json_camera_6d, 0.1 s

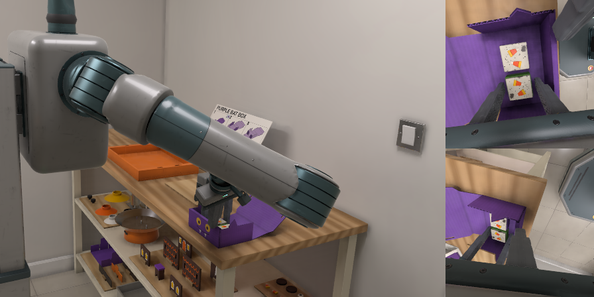R -28 213 1344, -14 70 70, -83 30 -47, 0. L -21 235 1472, -6 96 26, -84 9 -53, 66. Base. Camera 1482, 6 -97 -25
{"right": {"position": [-0.028, 0.213, 1.344], "rotation": [0.540, 0.650, -0.535, -0.829, 0.302, -0.471], "gripper": 0.000}, "left": {"position": [-0.021, 0.235, 1.472], "rotation": [0.538, 0.247, -0.806, -0.841, 0.090, -0.533], "gripper": 0.066}, "base": [0.000, 0.000, 0.000]}

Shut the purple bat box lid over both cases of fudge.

{"right": {"position": [-0.028, 0.217, 1.344], "rotation": [0.538, 0.645, -0.542, -0.830, 0.294, -0.474], "gripper": 0.000}, "left": {"position": [-0.020, 0.215, 1.467], "rotation": [0.538, 0.247, -0.806, -0.841, 0.089, -0.534], "gripper": 0.066}, "base": [0.000, 0.000, 0.000]}
